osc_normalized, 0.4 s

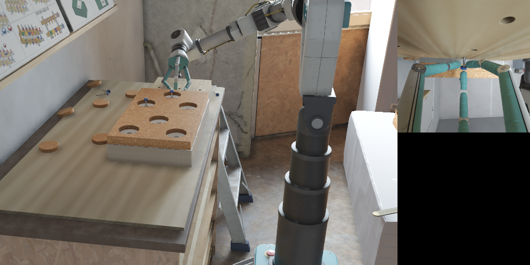R 479 -297 61, -10 91 -40, -90 9 43, 13, tips 0 -13 199, 10 5 200, -13 7 200. Base. Camera 169 1370 690, 12 -90 -43, -99 -14 1

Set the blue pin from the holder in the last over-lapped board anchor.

[0.000, 0.000, 0.000, 0.000, 0.000, 0.000, 0.68, 0.000, -0.026, 0.000, 0.024, 0.014, 0.000, -0.017, 0.006, -0.006, 0.000, 0.000, 0.000]
